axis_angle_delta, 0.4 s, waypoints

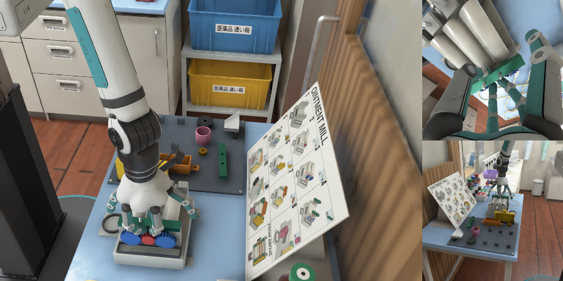R 471 -345 108, 3 0 -100, 0 -100 0, 22, tips 0 -20 147, 88 -29 145, 10 15 147, -11 15 147, -90 -29 145. Base. Camera 617 -831 776, -4 75 -66, 100 8 4

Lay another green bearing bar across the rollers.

position: 1.9 4.0 5.6; rotation: 0.00 -0.08 1.00 13.6; gripper: 3.1; thumb: 0.0 -0.4 0.0; index: 1.5 -0.5 -0.8; middle: 0.3 0.4 0.0; ring: -0.3 0.3 0.0; little: -1.5 -0.5 -1.0
